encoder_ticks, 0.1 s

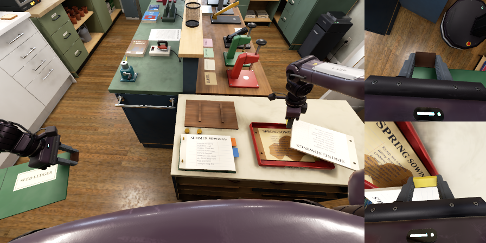R joints 93 51 -127 57 -75 4 -141, 478 -563 69, -18 -30 -94, 85 -53 0, 43. L joints 112 93 -125 109 -68 12 -152, 375 379 120, 7 -33 -94, -98 -20 -1, 39. Torso joints 819. Base. Head -6 55. Camera 124 -14 659, 57 -5 -82, -10 -100 0
3111,2633,602,2700,1200,2092,446,43,3318,3104,629,3290,1272,2188,323,39,819,0,0,2048,1984,2675

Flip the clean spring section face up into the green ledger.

3102,2626,597,2678,1203,2099,435,25,3321,3102,633,3307,1266,2178,341,26,819,1,-16,2029,1984,2675
